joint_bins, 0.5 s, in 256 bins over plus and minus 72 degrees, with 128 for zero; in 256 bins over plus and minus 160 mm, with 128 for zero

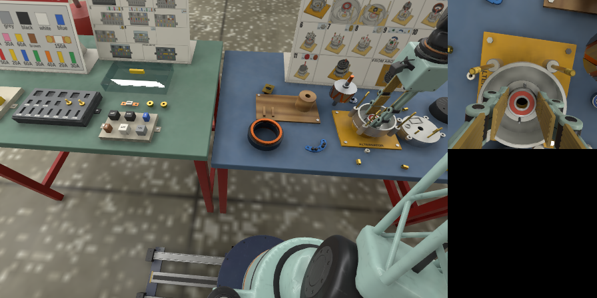R joints 29 29 121 -1 31 62, 576 -307 886, -1 0 -100, 100 -1 -1, 45. Torso joints 28. Base. Camera 49 215 1443, 53 3 -85, 7 -100 0

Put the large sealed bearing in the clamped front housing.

128 129 128 128 127 128 51 128 128 128 128
